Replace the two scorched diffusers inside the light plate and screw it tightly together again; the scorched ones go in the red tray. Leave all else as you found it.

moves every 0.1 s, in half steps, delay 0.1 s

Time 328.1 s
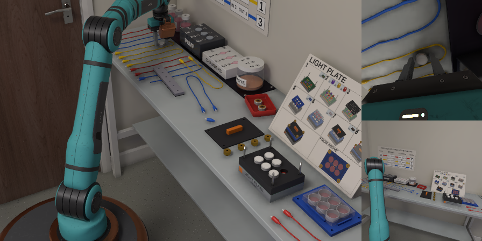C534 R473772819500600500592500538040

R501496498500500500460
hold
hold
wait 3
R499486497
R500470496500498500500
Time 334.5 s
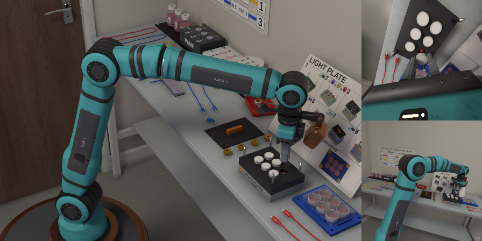C534 R572747572500600500534500594028

R497498503
hold
hold
hold
R499516496500494500500
R500534494500490500500
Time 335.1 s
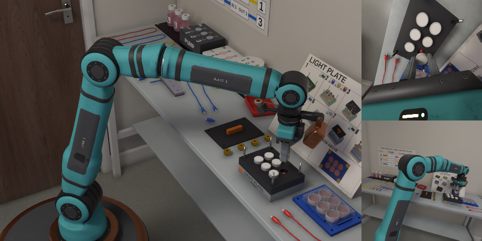C534 R572747573500600500534500594028

R500534494
hold
hold
hold
hold
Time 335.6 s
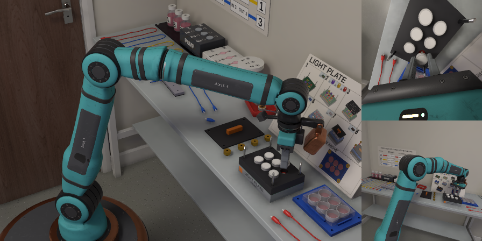C534 R572752572500600500530500595028

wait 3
R498512501
R501524502
R501530502
R499522503
R496518501
R496514501
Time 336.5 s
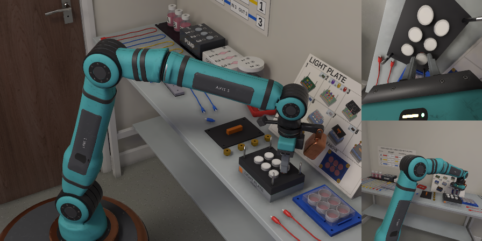C534 R573757572500600500530500595028

hold
hold
hold
R498498501500500500510
hold
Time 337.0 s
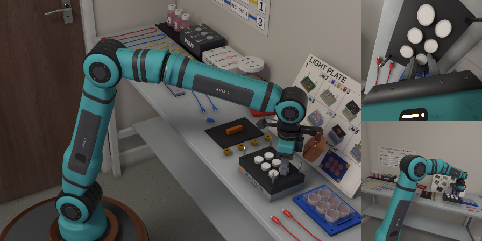C534 R573759572500600500530500595028

hold
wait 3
R498476501
R499454498500502500500
R506428492499516498500
R519422479499530498500
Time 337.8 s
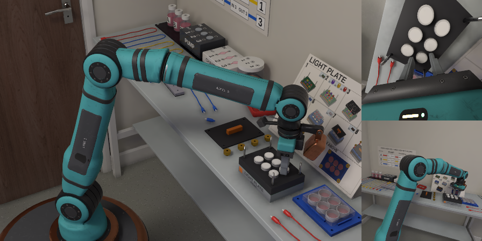C534 R573756572500600500530500595038

R544436455500546500500
R567462431501554502500
R585494415500560500500
R589514411500562500500
R584528413500562500500
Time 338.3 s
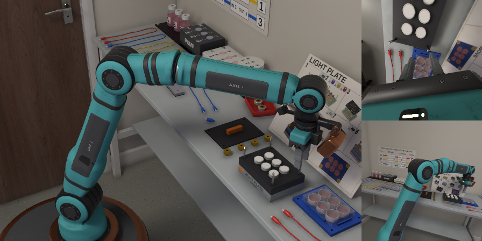C534 R584744560500600500561500579038

R577534421500556500500
R557536441498544499500
R534532466498530499500
R514518485498516499500
hold
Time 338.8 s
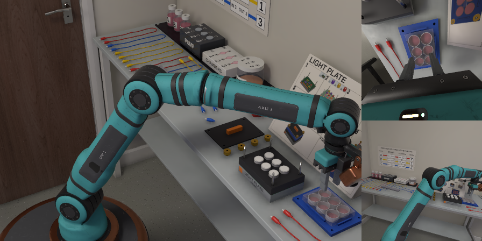C534 R600751545500600501586500550038

hold
hold
R497508501500500500540
R497520501500500500540
R497528501500498500540
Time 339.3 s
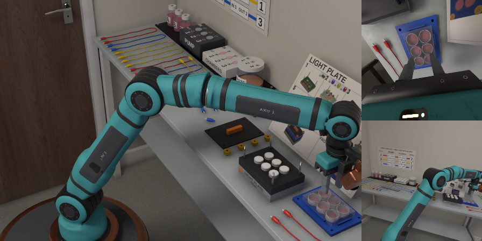C534 R601754543500600500589500546050

R497528501500498500538
R498528499
R498530499
R497530501
R497530501
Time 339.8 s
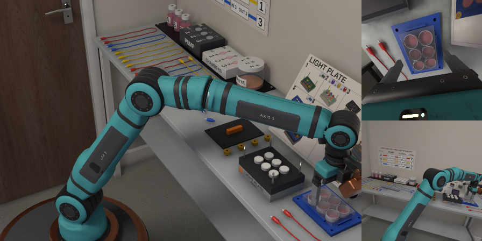C534 R601761543500600500588500547110

R497530501
R497530501
R497526501
R497522501
R497512501
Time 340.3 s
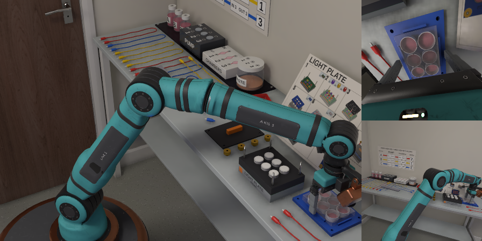C534 R601768543500600500588500547110

hold
R499498502
hold
hold
R497496501498500499460
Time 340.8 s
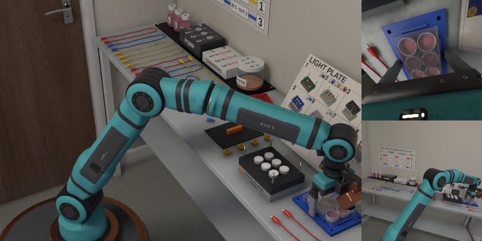C534 R601771543500600500588500547110

R497496501498500499460
R497496501500500500460
R497496501500500500490
R497496501500500500490
R497496501500500500490
hold
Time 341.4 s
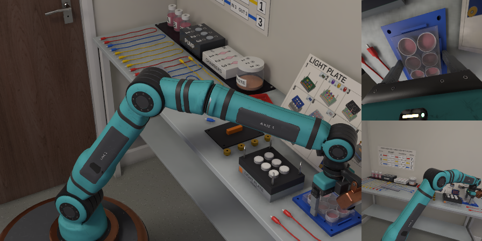C534 R601771543500600500588500547098

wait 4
R497484501
R497468501
R496438503
R495414504498502499500
R491392509498504499500
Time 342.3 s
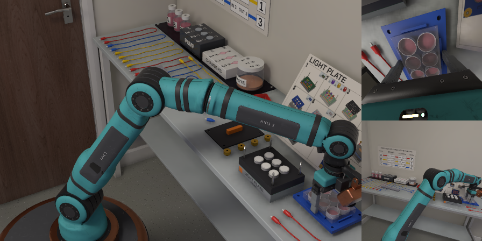C534 R601766543500600500588500547098

R484380514500504500500
R475380523500504500500
R463386533
R447402547
R434424561
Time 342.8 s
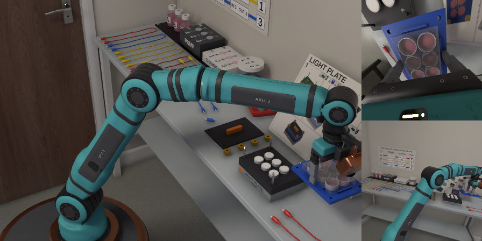C534 R597741547500600499590500544098

R422454573
R414480580500498500500
R410500583
R410510583500496500500
R413522579
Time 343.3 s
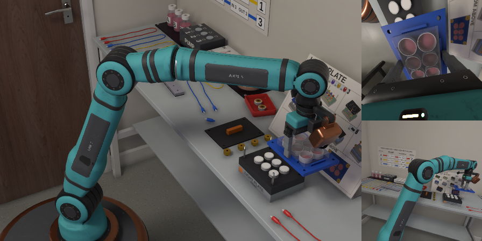C534 R580732563500600499589500545098

R420532574502496501500
R441540553
R465540532
R486526513
hold
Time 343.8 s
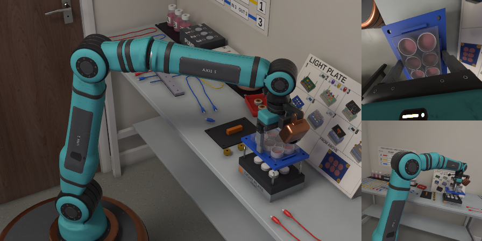C534 R564741577500600500588500547098

hold
hold
hold
R497500501
R497504501
R497514501
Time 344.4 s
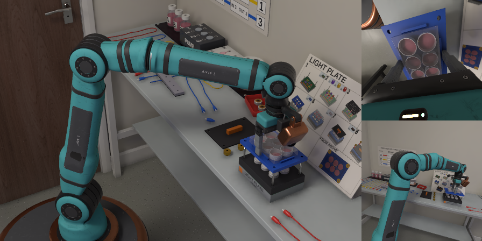C534 R564743578500600500588500547098

R497520501
R497526501
R497524501
hold
R497502501
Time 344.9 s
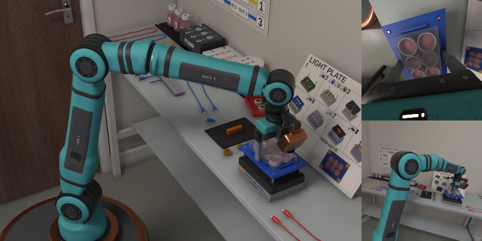C534 R564749578500600500588500547098

R497496501
hold
hold
R497506501
R497516501
R497526501
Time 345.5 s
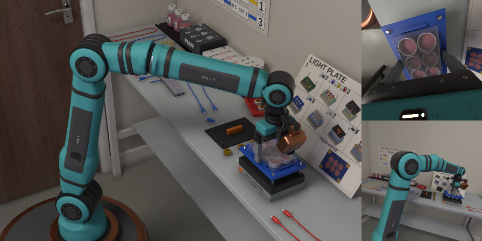C534 R564750578500600500588500547098

R497526501
R497524501
R497518501
hold
hold
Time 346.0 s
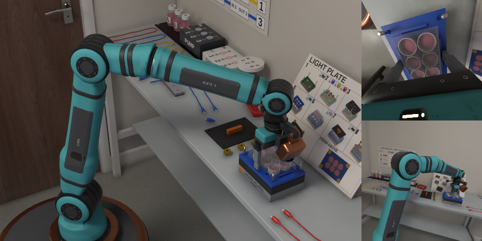C534 R564756578500600500588500547098

hold
R499496502
hold
R497498501500500500512
R497498501
hold
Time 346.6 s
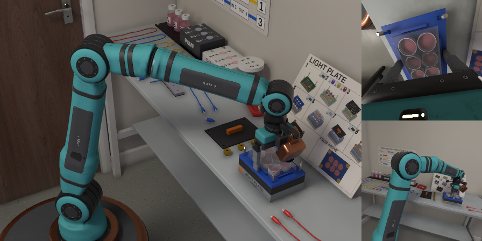C534 R564757578500600500588500547110

hold
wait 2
R497472501
R496444503498498499500
R492420516499482497500
R485416537501464498500
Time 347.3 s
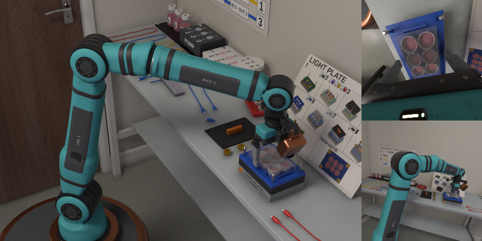C534 R564751578500600500588500548110

R472438574500444500500
R463468605500430500500
R455504628500422500500
R452522632500418500500
R452534633500418500500
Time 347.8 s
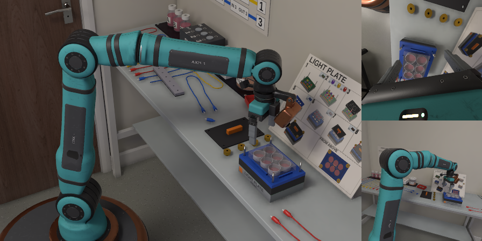C534 R557742599500600499554500584110

R451536635503416501500
R451538635503416501500
R452540633502416500500
R454546627502418500500
R458552612502422500500
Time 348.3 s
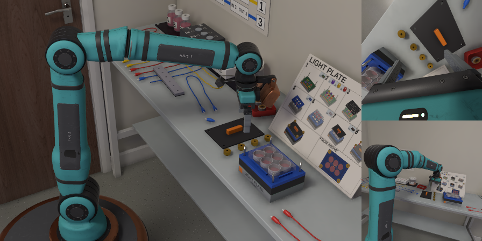C534 R546751629501600499489501599110

R470554580502440500500
R482548547502460501500
R492532518503480499500
hold
hold
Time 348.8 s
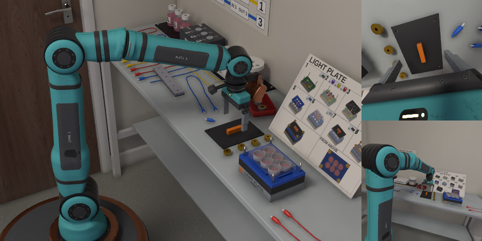C534 R541762643500600500453500588110

hold
hold
R497498501
R497500501500500500460
R499514502499500502460
R500532500499500502460
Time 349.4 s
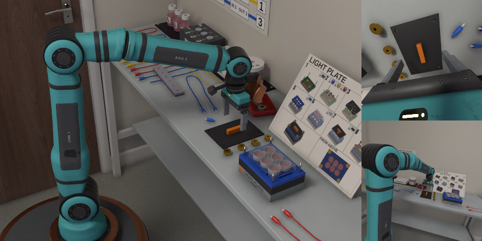C534 R541762643501600501453500588089

R500540500500500500460
R498538499500500500476
R498530499
R498524499
hold
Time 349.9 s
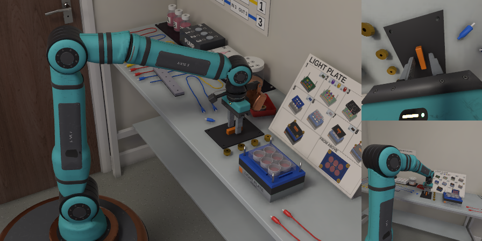C534 R541771643500600500453500588036

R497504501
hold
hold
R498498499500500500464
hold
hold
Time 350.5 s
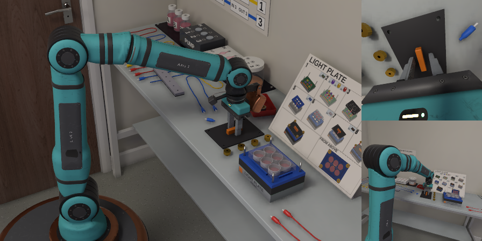C534 R541772643500600500453500588028

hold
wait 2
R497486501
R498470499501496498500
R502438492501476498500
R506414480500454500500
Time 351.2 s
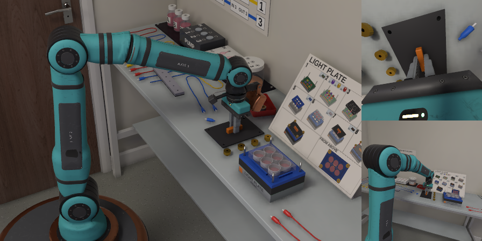C534 R541770643500600500453500588013

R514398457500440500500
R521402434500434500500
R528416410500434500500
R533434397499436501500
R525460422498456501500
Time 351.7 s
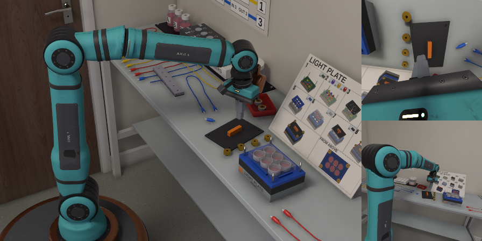C534 R545750632500600501419500559000

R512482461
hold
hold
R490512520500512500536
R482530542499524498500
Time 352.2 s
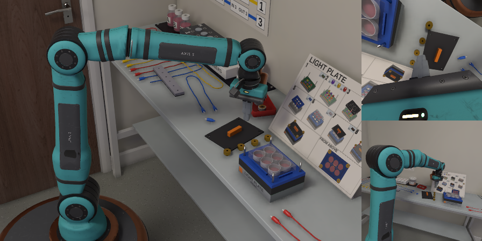C534 R549745622500600500409499542000

R469556573499542498500
R462570589499554498500
R465570579500552500500
R475556555500540500500
R486532526500522500500
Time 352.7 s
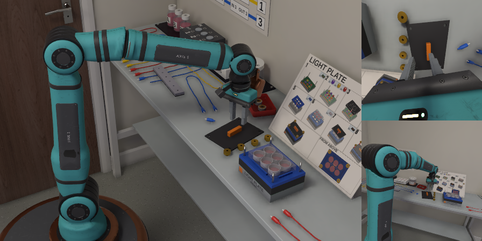C534 R543757637500600499427500568036

R493512510
hold
hold
R497514503503502500500
R499532504
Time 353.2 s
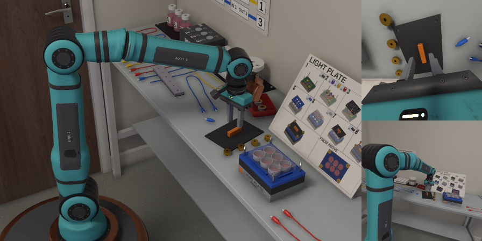C534 R541762640500600499434500575036

R499542504
R497538503500502500500
R497530500
R497522500
R498512499
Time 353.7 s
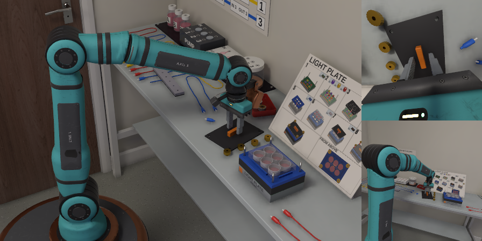C534 R541770641500600500435500576036

hold
hold
hold
R497498500500500500464
hold
hold
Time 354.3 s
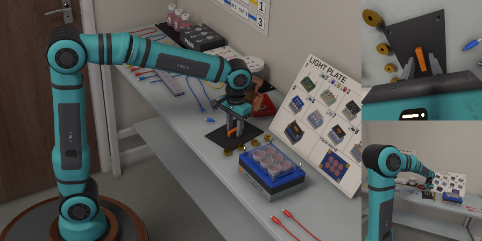C534 R541772641500600500435500576028

hold
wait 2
R499486502
R499476502
R500464500
R498456499498496499500
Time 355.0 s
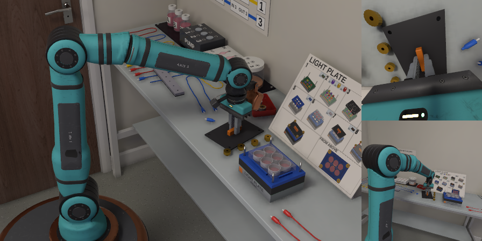C534 R541770641500600500435500576013

R501434493500478500500
R502414486500458500500
R510404466500446500500
R518406443500442500500
R527422419500444500500
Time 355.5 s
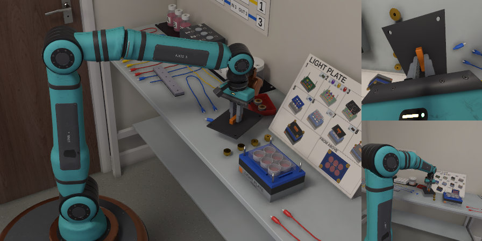C534 R542755638500600500420500561013

R532440404500444500500
R535458395498446501500
R539470390498446501500
R538482389498448501500
R538488386498446498500
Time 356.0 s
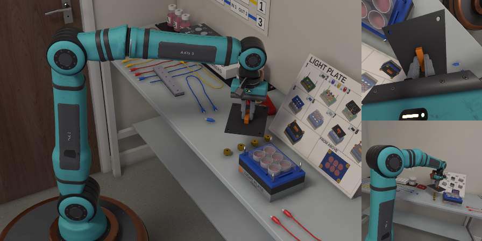C534 R550742617500600501402500520013

R538490387498446498500
R539492387498446500500
R538496388498446500500
R537502392498446500500
R527510416498456500500
